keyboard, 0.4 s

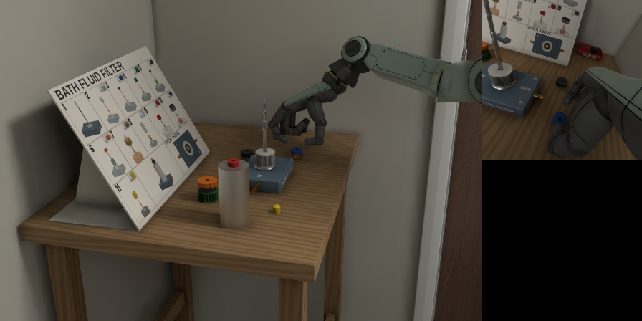R 120 489 1315, -14 93 -33, -92 0 39, 24, tips 22 26 129, 22 86 130, 8 52 89, -13 48 80. Base. Camera 522, -1 37 93, 100 2 0

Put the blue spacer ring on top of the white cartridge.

> f4 w2
